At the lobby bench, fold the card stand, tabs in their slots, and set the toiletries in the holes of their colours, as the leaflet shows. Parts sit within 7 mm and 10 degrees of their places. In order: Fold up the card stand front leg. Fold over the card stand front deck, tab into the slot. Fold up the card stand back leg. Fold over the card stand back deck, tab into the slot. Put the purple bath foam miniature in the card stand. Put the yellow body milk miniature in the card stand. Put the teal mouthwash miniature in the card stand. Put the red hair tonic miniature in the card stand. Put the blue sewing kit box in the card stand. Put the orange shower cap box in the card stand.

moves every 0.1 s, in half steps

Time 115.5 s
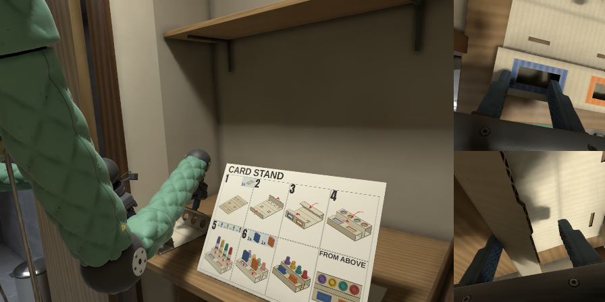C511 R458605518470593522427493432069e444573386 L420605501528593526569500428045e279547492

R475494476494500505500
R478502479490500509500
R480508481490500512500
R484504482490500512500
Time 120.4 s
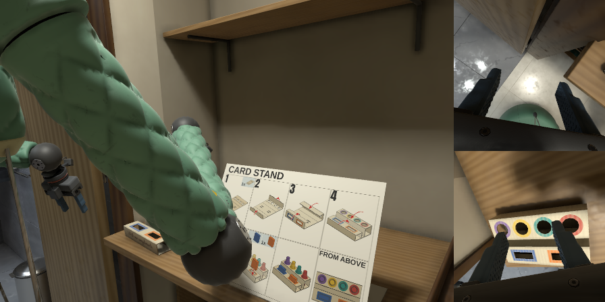C511 R460577505482594529570533437054e495560370 L368591508511593536596500470068e239514489

R539476507507426469496
R537476507507428469500
R537474507508428471500
R538474506508428471500
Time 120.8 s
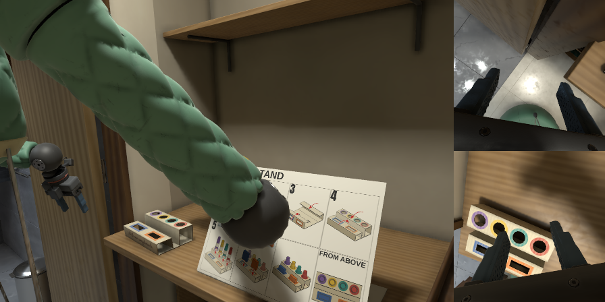C511 R468572507489596526598515484050e511547375 L368591508511593536596500471071e239514489

R534476504507434475497
R525484501505452482500
R515490502503470489500
R507494499
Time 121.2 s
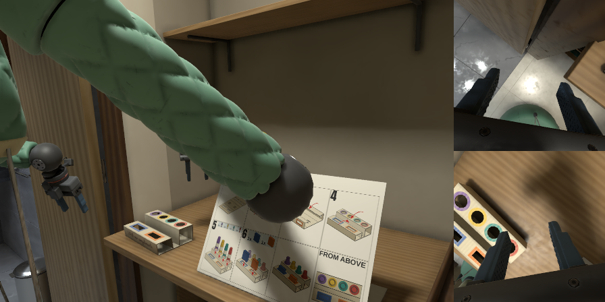C511 R473569508493596527598502519047e520539377 L368591508511593536596500470071e239514489

R501494499501496499500
hold
hold
Re505490509
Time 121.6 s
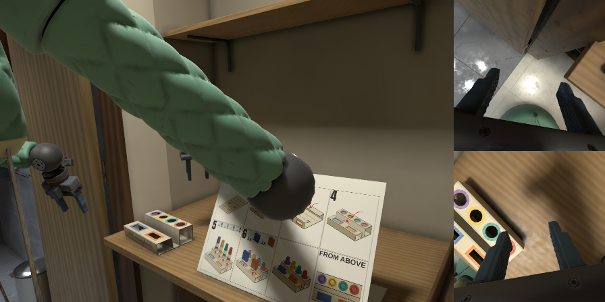C511 R474568509493596527597500523047e520538377 L368591508511593536596500470071e239514489

Re523470514
Re538452517
R500498497500500500500e543442520
Re544438522
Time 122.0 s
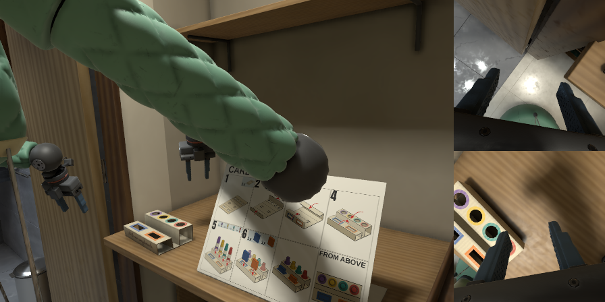C511 R474569509494596527597500523047e528529379 L368591508511593536596500470071e239514489

Re540438523
Re537436523
R500496497e533436524
Re532436525
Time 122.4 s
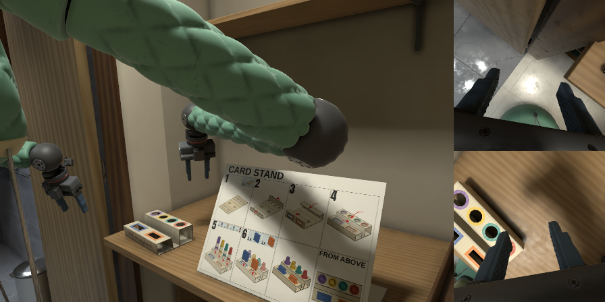C511 R474569509494596527597500523047e536516382 L368591508511593536596500470071e239514489

Re529436525
Re526434528
Re523434528
Re520434531
